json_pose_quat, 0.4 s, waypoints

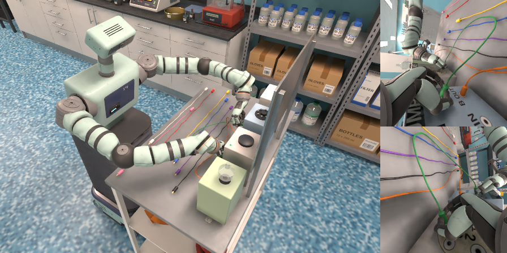R 648 61 34, 47 8 -88, -18 98 0, 2, tips 16 29 90, 16 49 91, 5 37 53. L 647 219 104, 47 -5 -88, 13 99 1, 2, tips 16 -29 90, 16 -49 91, 5 -38 52. Base. Camera 886 -606 864, -39 62 -68, 84 54 1
{"right": {"position": [0.648, 0.061, 0.034], "rotation": [0.244, -0.086, 0.966, 0.020], "gripper": 0.002, "thumb": [0.016, 0.029, 0.090], "index": [0.016, 0.049, 0.091], "middle": [0.005, 0.037, 0.053]}, "left": {"position": [0.647, 0.219, 0.104], "rotation": [0.242, 0.063, 0.968, -0.011], "gripper": 0.002, "thumb": [0.016, -0.029, 0.090], "index": [0.016, -0.049, 0.091], "middle": [0.005, -0.038, 0.052]}, "base": [0.000, 0.000, 0.000]}

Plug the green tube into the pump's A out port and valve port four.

{"right": {"position": [0.657, 0.060, 0.033], "rotation": [0.241, -0.109, 0.964, 0.024], "gripper": 0.000, "thumb": [0.017, 0.049, 0.077], "index": [0.020, 0.030, 0.076], "middle": [0.005, 0.038, 0.053]}, "left": {"position": [0.656, 0.220, 0.104], "rotation": [0.239, 0.088, 0.967, -0.016], "gripper": 0.000, "thumb": [0.017, -0.049, 0.078], "index": [0.020, -0.029, 0.077]}}
